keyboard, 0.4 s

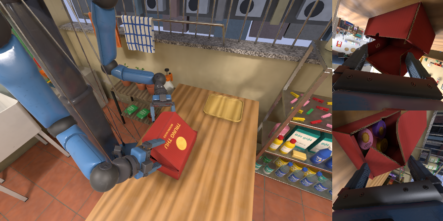R -53 534 292, 62 52 59, 18 -82 54, 94. L -37 554 490, 10 43 -90, 97 15 18, 94. Base. Camera 1574, -3 71 70, 100 5 0

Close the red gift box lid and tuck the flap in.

R> a15 f8 s1 k8 e5 j4 L> f4 w10 k2 e9 j8
